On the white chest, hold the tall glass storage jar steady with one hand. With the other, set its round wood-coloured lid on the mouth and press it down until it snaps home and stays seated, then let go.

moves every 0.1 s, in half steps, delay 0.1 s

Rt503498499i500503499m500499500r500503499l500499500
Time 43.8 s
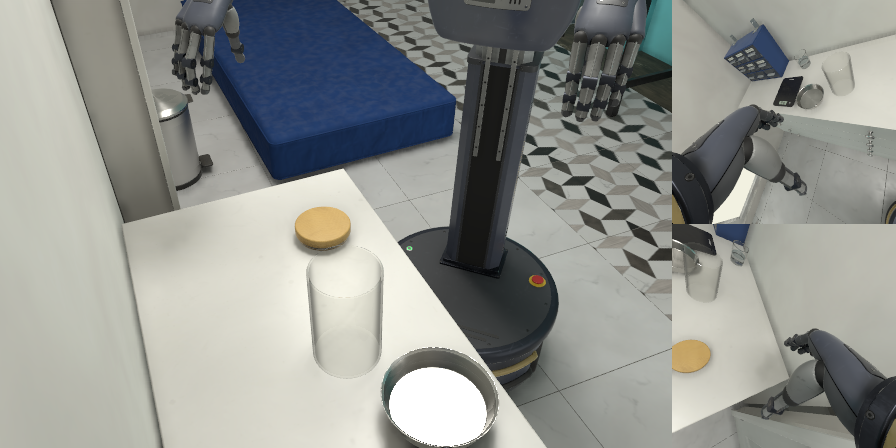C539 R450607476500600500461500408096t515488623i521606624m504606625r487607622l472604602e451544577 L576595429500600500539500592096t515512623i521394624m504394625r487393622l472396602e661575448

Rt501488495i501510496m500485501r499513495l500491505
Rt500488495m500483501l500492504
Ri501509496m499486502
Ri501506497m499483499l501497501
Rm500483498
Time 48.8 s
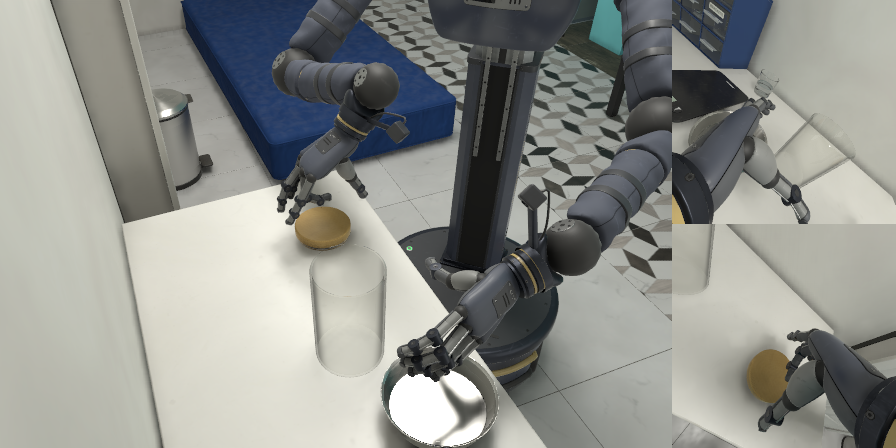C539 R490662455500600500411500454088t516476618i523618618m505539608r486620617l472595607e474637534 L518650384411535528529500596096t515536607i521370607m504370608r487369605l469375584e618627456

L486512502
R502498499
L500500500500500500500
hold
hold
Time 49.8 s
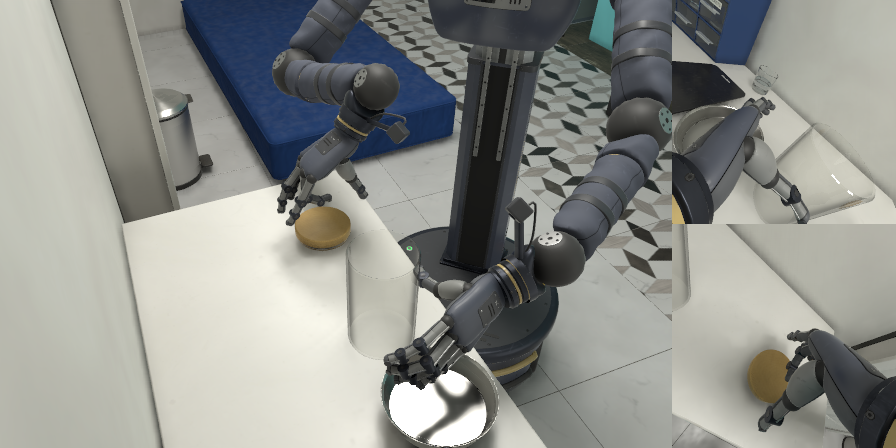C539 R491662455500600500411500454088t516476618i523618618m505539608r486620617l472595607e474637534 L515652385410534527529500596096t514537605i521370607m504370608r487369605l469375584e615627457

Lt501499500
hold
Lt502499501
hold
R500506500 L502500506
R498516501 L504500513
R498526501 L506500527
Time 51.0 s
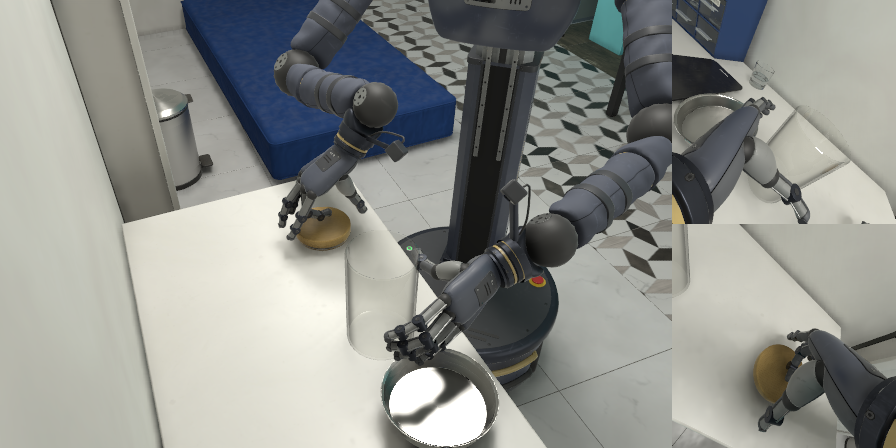C539 R490672455500600500411500454088t516476618i523618618m505539608r486620617l472595607e475639536 L515653395410534527529500596096t515536606i521370607m504370608r487369605l469375584e624631458

R500506500 L483500507
R502504501m501500500 L494500502
Rm501501501
hold
Rm500501502
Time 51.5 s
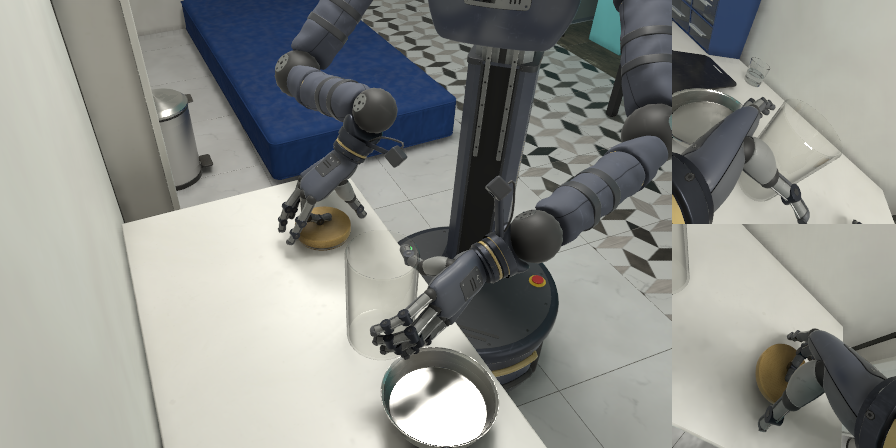C539 R490672454500600500411499454087t516476618i523618618m506538607r486620617l472595607e475639536 L512653396410534527529500596096t515536606i521370607m504370608r487369605l469375584e623631459

hold
hold
Rm499502502 L502500499
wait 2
L500500500
Rm500502501
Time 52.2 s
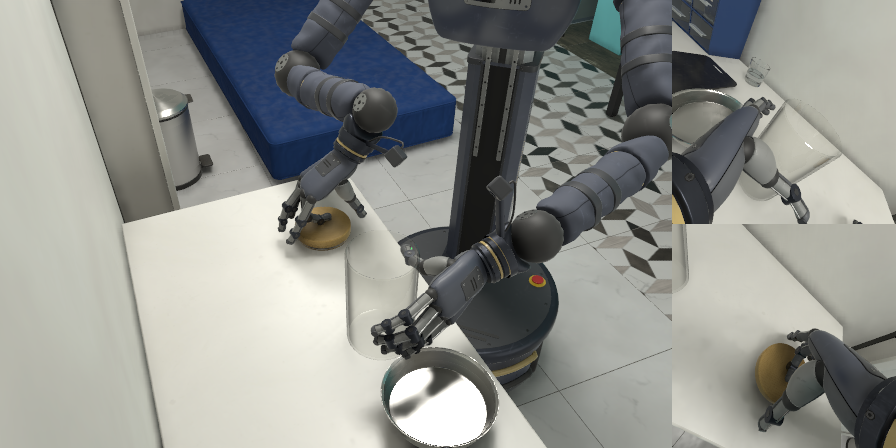C539 R490672455499600500411499455087t516476618i523618618m505539608r486620617l472595607e475639537 L512653397410534527529500596096t515536606i521370607m504370608r487369605l469375584e623631459

Rm501502501
Rt500501501i499496502r500496502
Rt499511505i499487506m501500501r501486505
Rt499520505i499484506r500483506
Rt499521504i500486505m499500500r500483505
Rt500516502i500490502r500485503
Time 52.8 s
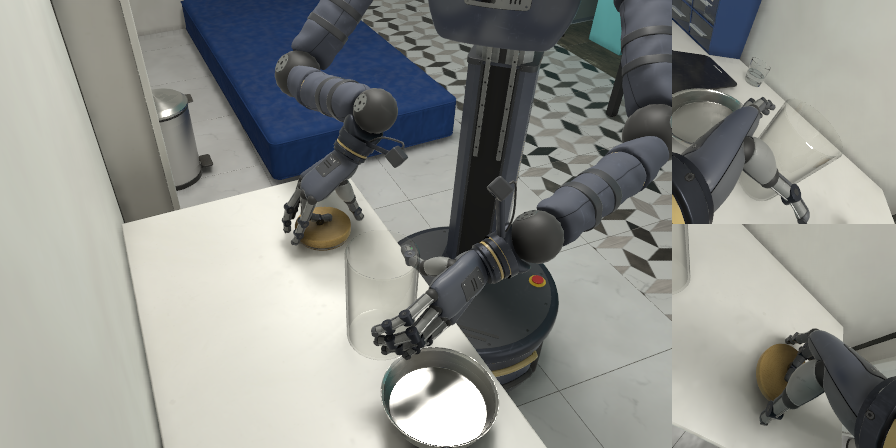C539 R490672454500600500411499454066t515491623i522605624m506538607r487605622l472595607e475639536 L512653396410534527529500596096t515536606i521370607m504370608r487369605l469375584e623631459

Rt500510501i499485503m499501501r500488501
Rt499515501i499483503m499502502r501487501
Rt499521501i498483503m500503504r501483501
Rt498528500i498483503m500504505r501483501
Rt497532498m501505505
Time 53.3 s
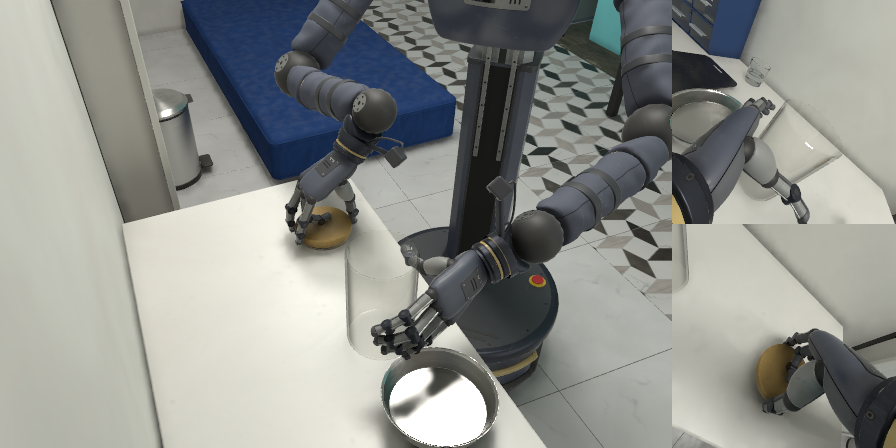C539 R490672454500600500411499454059t516495624i522602625m504538607r486598623l472595607e475639537 L512653396410534527529500596096t515536606i521370607m504370608r487369605l469375584e623631459

Rt496536497m501506505r502483501
hold
hold
R500496500 Lt500498502i500503502m500502502r500503502l501501502
R500484500 Lt500491508i500511509m500511509r500511509l502508509
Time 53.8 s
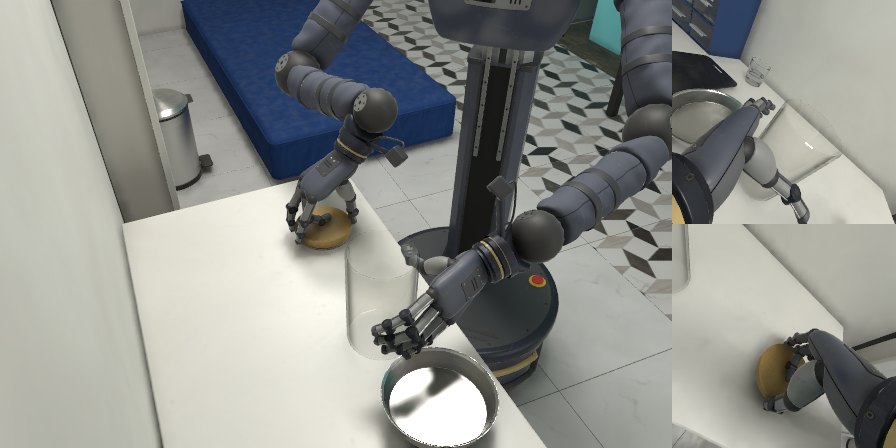C539 R490672454500600500411500454059t516497624i521604624m504540608r486599623l472595607e475639536 L512653396410534527529500596096t515536606i521371607m504370609r487370605l469375584e623631459

R502462493500496500500 Lt500489510i500512510m500512510r500512510l502509510
R504444486500492500500 Lt500490508i500511509m500512509r500511509l502511511
R508426479500488500500 Lt500493505i500512508m500512508r500512508l501512509
R513412471500484500500e492464457 Lt500495503i500512508m500512507r500513507l500511508
R515404465500480500500e492456450 Lt500496502i500512507m500512505r500513505l500510506
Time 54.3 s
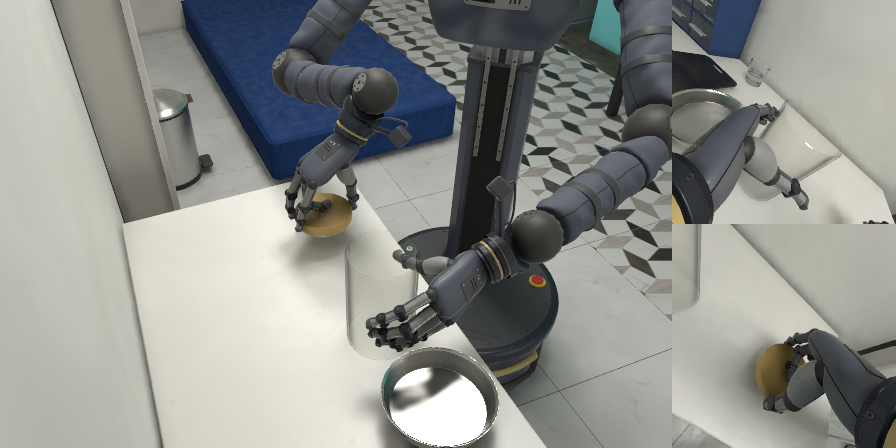C539 R492658451500600500415500448059t516497624i521604624m504540608r486600623l472595607e474633529 L512653396410534527529500596096t515523617i521387620m504387622r487386618l472391599e623631459

R516402460500478500500e498454449 Lt500496502i500513504m500512502r500512502l500509505
R517402460500478500500e501452448 Lt500494503i500511502m500511501r500507501
R517406458500478500500e503450447 Lt500492504i500498499m500505500r500506500
R519418451500476500500e508450448 Lt500489504m500503500l500501501
R524434441500474500500 Lt500495501i500501500m500502500r500505500l500503502
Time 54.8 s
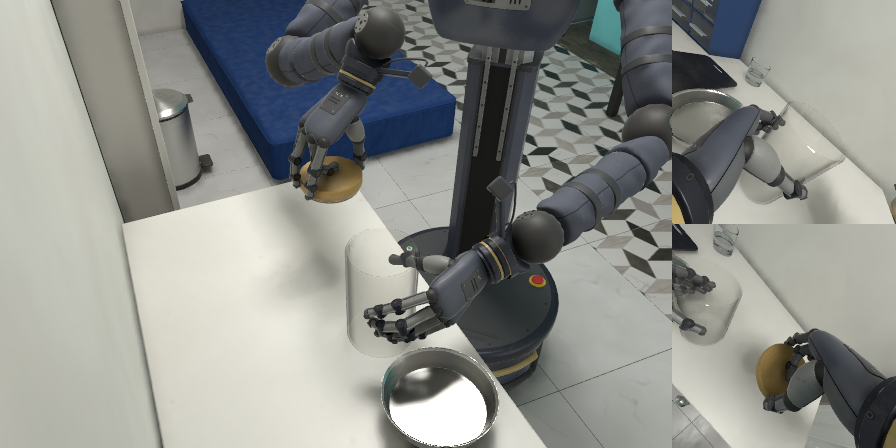C539 R497630438500600500429500429059t516497624i521604624m504540608r486600623l472595607e475619514 L512653397410534527529500596096t515514622i521396624m504401625r488402621l472402605e623631459

R529456427500472500500 Lt501481503i500515503m500508500r500504500
R533476413499472498500 Lt501466503i499524504m500515500r500506501
R537490406498472499500e532456453 Lt501460502i499522503m500516500r500507501
R539500405498472501500e530450458 Lt501459502i499521502r500507501l500501500
R536506408498476501500e540458459 Li500521501r500506500
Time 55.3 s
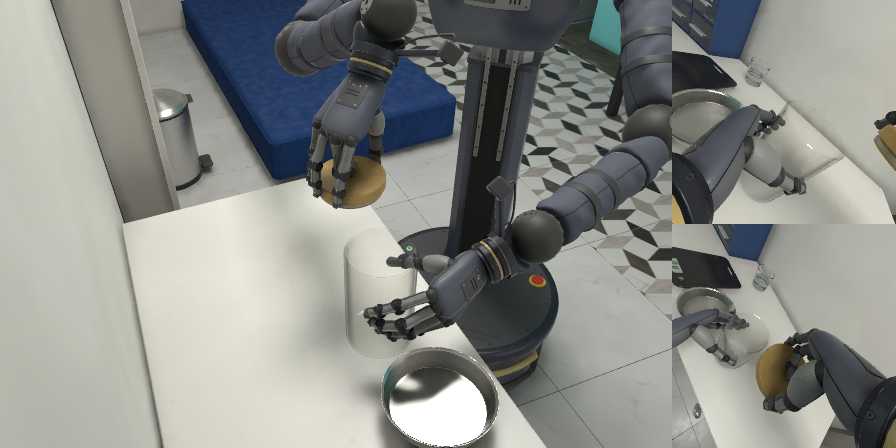C539 R506623417500600501449501414059t516497624i521604624m504540608r486600623l472595607e483607501 L512653396410534527529500596093t515511623i521402626m504403625r487405622l472405607e623631459

R532512418498480501500 Lt501464502i500519501m501514499r501505500
R527516434498486501500 Lt501466502i500517501m501513499
R520516453 Lt500469503i500516502
R511512472498498499500 Lt499472503i500515502m500512500
R504508486 Lt499474503i499514502
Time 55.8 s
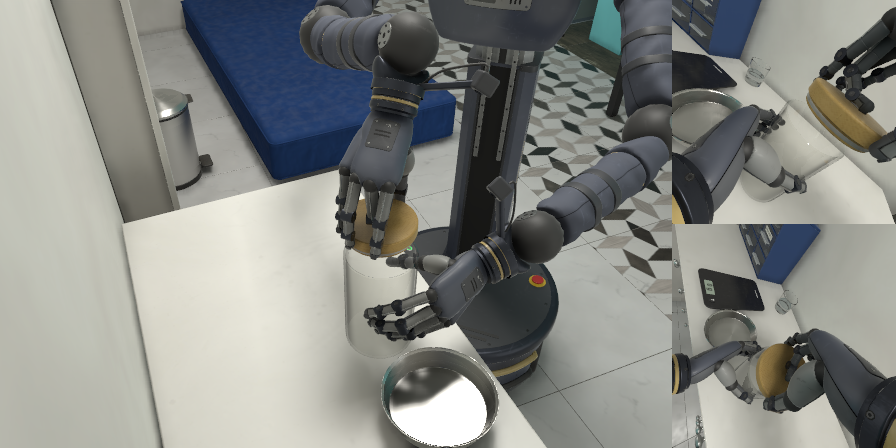C539 R513626398500600501461501408059t516497624i521604624m504540608r486600623l472595607e495601493 L512653396410534527529500596093t516510623i521402626m504402625r488405622l472406607e623631459

Lt499475503r500505500
Lt499476503i500513502m500511500
hold
hold
R498506501
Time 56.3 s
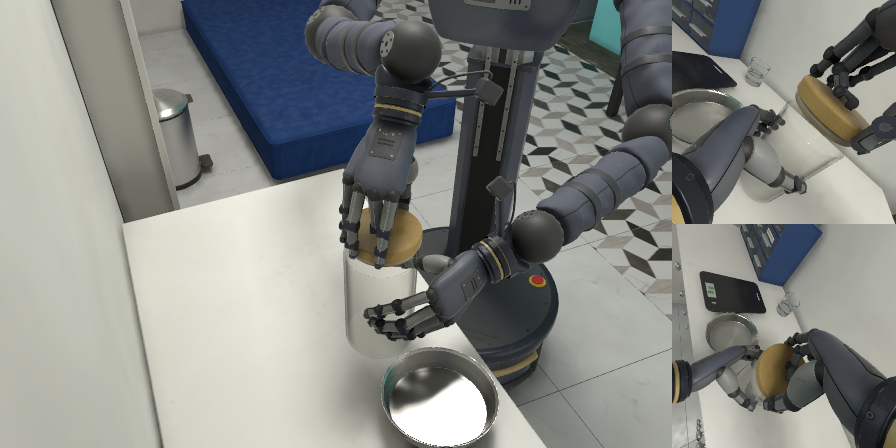C539 R514627397500600500461500408059t516497624i521604624m504540608r486600623l472595607e495601493 L512653396410534527529500596093t515511623i521402626m504403625r488405621l472406607e623631459

R498512501
R498518501 Lt498477503m501511500
R498524501
R498526501
R499526502
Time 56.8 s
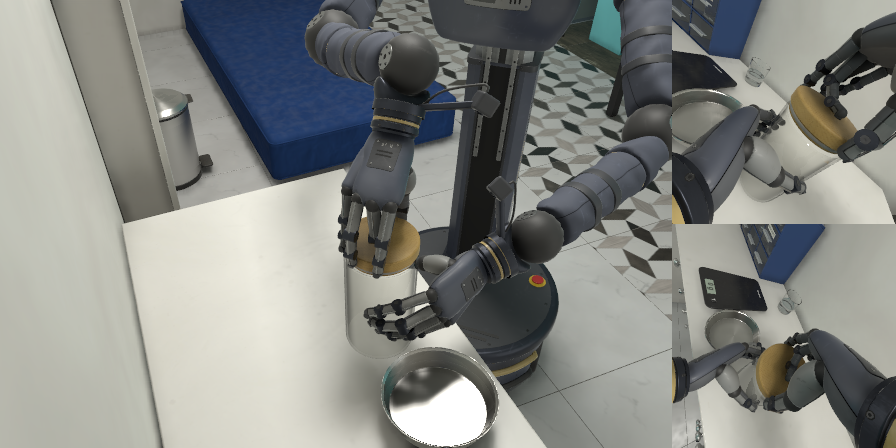C539 R513632397500600500461500408059t516497624i521604624m504540608r486600623l472595607e495604494 L512653396410534527529500596094t515511623i521402626m504403625r488405621l472406607e623631459

R501524502
R500524500t499505500m501499499
R500532500t498509501m501498499
R498536499t498514501m501498499
R498538501t498522501m501500502
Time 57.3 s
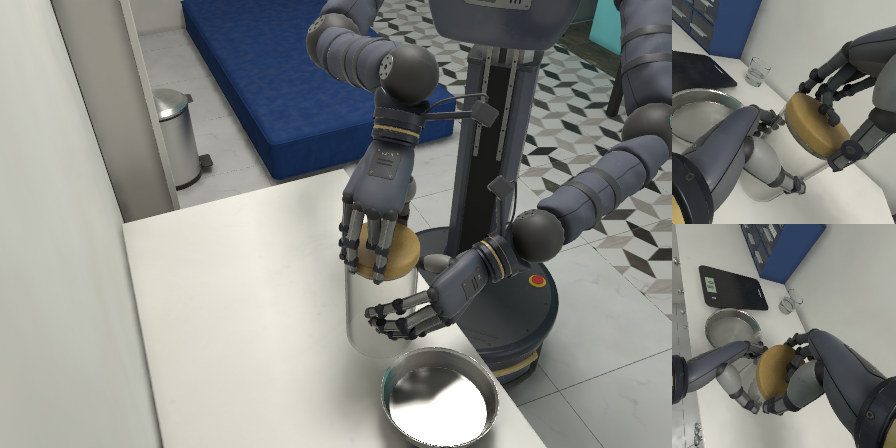C539 R513634397500600498461498408060t515493623i520600625m505536605r485596624l472595607e495605494 L513653397410534527529500596094t514511623i521402626m504402625r487405621l472406607e623631459

R499538504t498529500m501503504
Rt498533500m500506507
R497538503
hold
hold
R497530503
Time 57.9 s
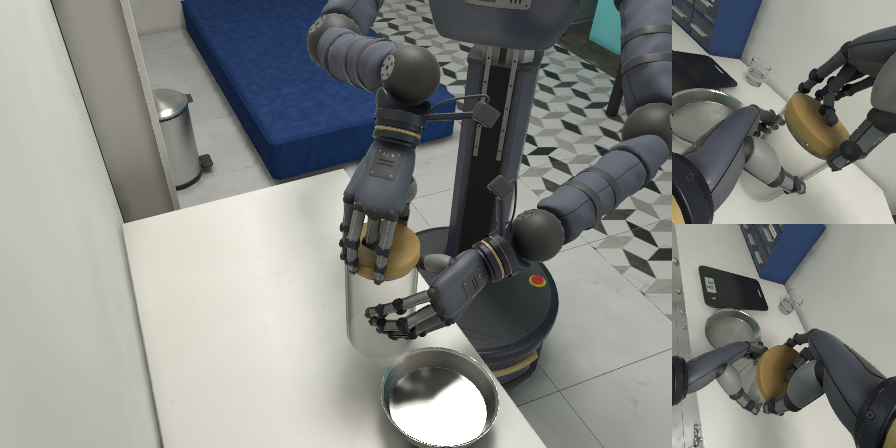C539 R513634397499600498461498408059t515494624i520600625m507536606r485597623l472595607e495605494 L513653397410534527529500596094t514511623i521402626m504402625r487405621l472406607e623631459

R497522503 Lt500476503m501512500r500506501
R496512501
R496502501
R496498501
R499494502t503530500m499502500
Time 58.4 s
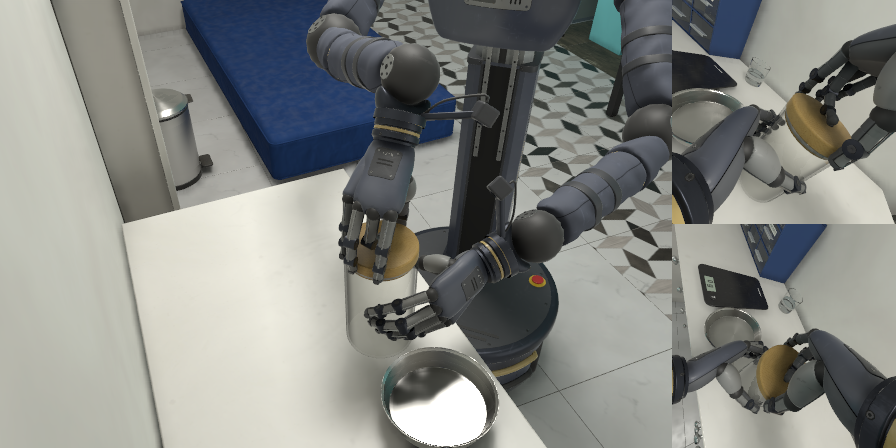C539 R513634397500600500461500408059t515495624i521601625m507537607r485598623l472595607e495605494 L512653396410534527529500596093t515511623i521402626m504403625r487405622l472406607e623631459

Rm499503500
Rm499504500
Rt500529500m499505502
Rt498529500m499505504
Rt497507502i500507498m499504505r500506500 Lt499477503i499512501m500511500r501504500
Rt499484496i501514495m499502505r499515496
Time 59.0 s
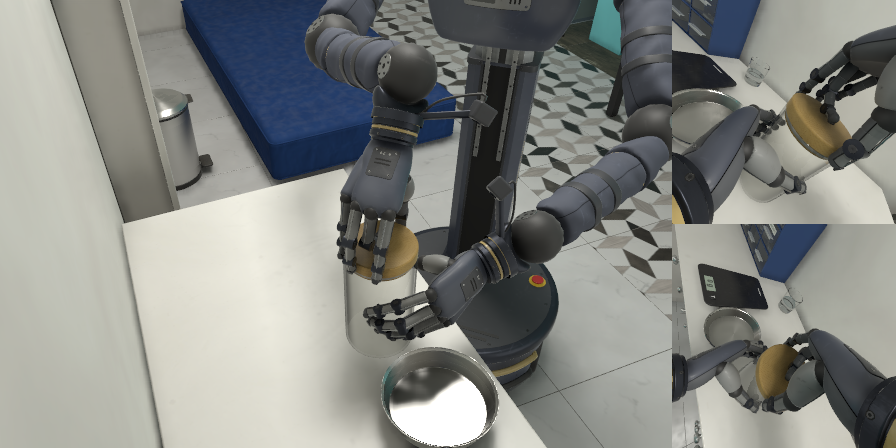C539 R513634397500600500461500408060t517495624i521602625m506540607r486598623l472595607e495605494 L512653396410534528529500596093t515511623i521402626m504403625r487405622l472406607e623631459

Rt501485496i502514494m499499503r499517495
Rt502481493m500496500r498516494
Rt500489495i500503498m500497497r500507497 Lt499479503i500511502
Rt499498499i499501499r501501500 Lt499480503
R500500500t498504502r502497501 Lt499481503i500510502m501510500
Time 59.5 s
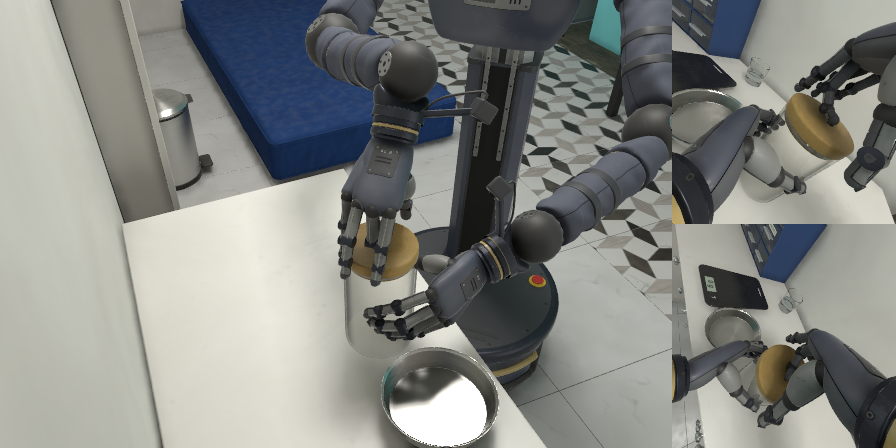C539 R513633398500600500461500408085t517476618i522613621m505539609r484618618l472595607e495605494 L512653396410534527529500596093t515511623i521402626m504403625r488405622l472406607e623631459

Ri500502499m500500499
Lt499479503i499512501m500511500
Lt499478503r500505501
hold
hold
R500486500t500512504i499488504m499537517r501486503l500506497 Lt500489502i500506501m500506500r500502500
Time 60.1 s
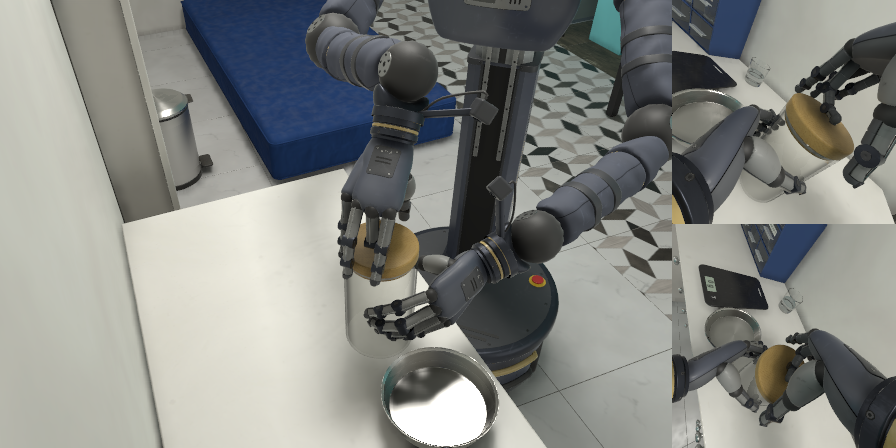C539 R513633398500600500461500408080t515481620i522613621m505539607r486615619l472595607e495605494 L512653396410534527529500596093t515511623i521403626m504403625r487405622l472406607e623631459

R501470502t500507503i499493503m499566518r501492503l500508496 Lt500501500i501500500m501500500r500500499
R501450512r501495502l500508496 Lt500502500i500499500m500498500r500498500l500498500
R501438525m500539501l500506497e478476502 L502500499t500503499i500498500m500497500r500497500
R503434547m500513498 L510496497t500502500i500497500m500496500r500496500l501498499
R505436569m500504500 L519494494t500503499i500493498m500492499r500491499l500492496
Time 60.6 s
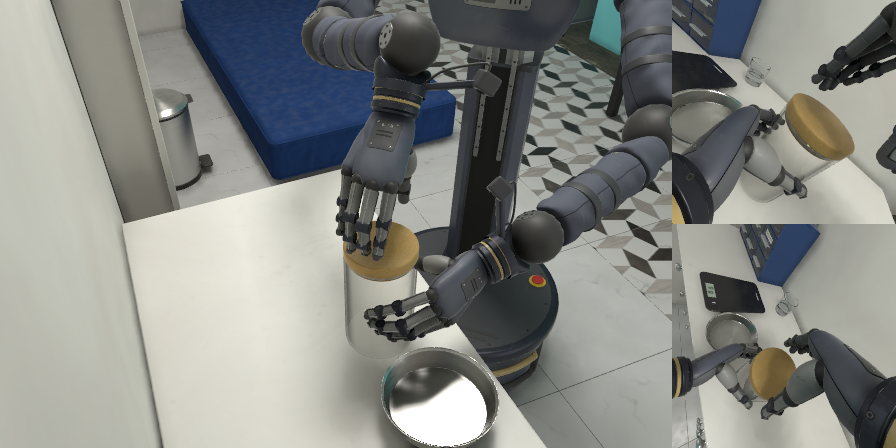C539 R513621401500600500461500408096t515488623i521605624m504605625r487607622l472603603e490600495 L513653396410534527529500596096t515515622i521400625m504400625r487402622l472404606e624631458

R506444577e452492522 L535492490t500509495i500485493m500485494r500483495l500482489e532494495
R505454574m500499500e447474524 L550488486t500513492i500481489m500479488r500476488l499479485
R503468553m500499500e457470519 L565480479t502513492
R503482532e474478512 L574472476t499508494i500490493r500491494
R502492514 L577464478t500503497m500497498r500497498l499496496
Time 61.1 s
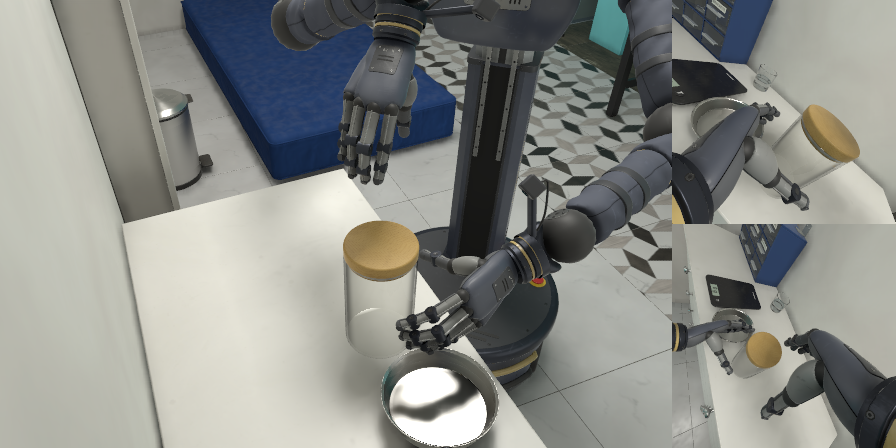C539 R514609419500600499461499408096t515488623i521605624m504607625r487607622l472604603e479596500 L526649392410534527529500596096t516530614i521380615m504378614r487377611l472382591e636629457

L572458477
L561460480
L546464487
L527478492
L512488497
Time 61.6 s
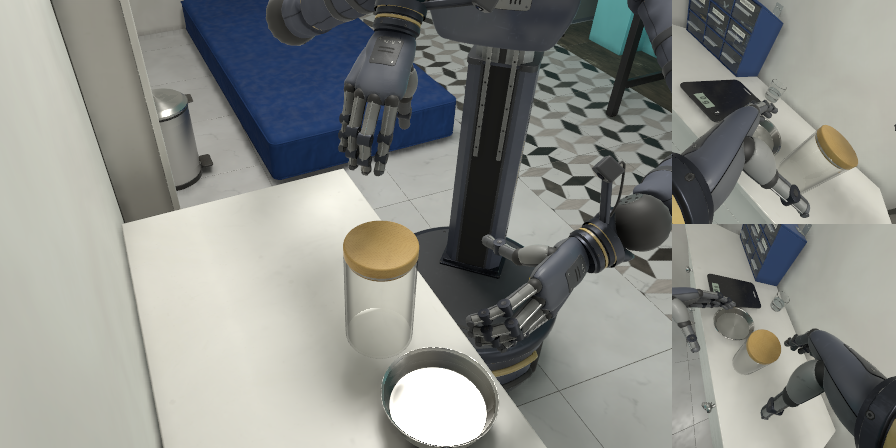C539 R514608420500600500461500408096t515488623i521605624m504607625r487607622l472604603e479595500 L542639387410534527529500596096t515531612i521376612m504376613r487376610l471379588e647625457

L504496499
hold
hold
hold
hold
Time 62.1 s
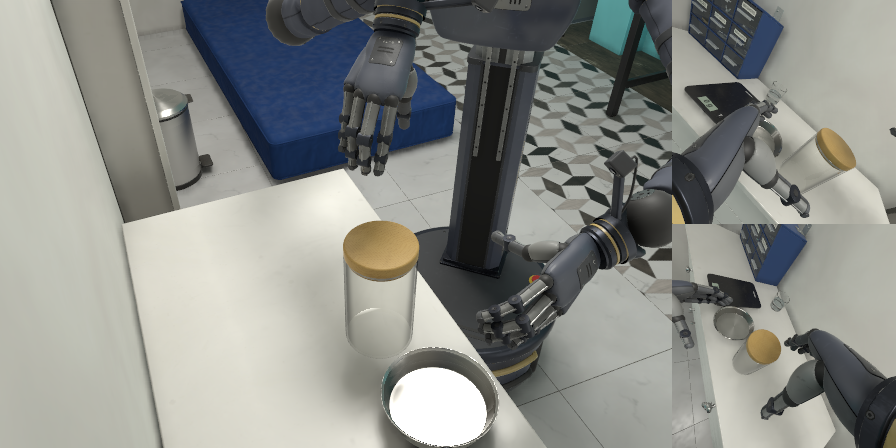C539 R514608420500600500461500408096t515488623i521605624m504606625r487607622l472604603e479595500 L543638387410534527529500596096t515531612i521376612m504376613r487376610l471379588e647625457

hold
hold
hold
hold
hold
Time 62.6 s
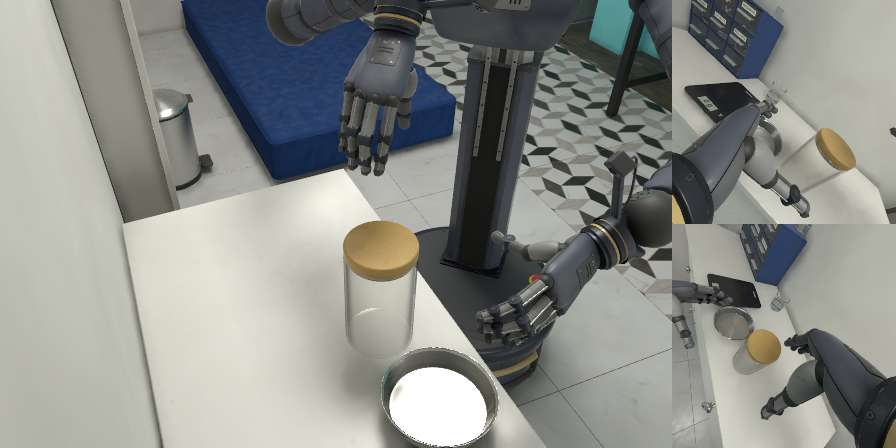C539 R514608420500600500461500408096t515488623i521605624m504606625r487607622l472604603e479595500 L543638387410534527529500596096t515531612i521376612m504376613r487376610l471379588e647625457

done
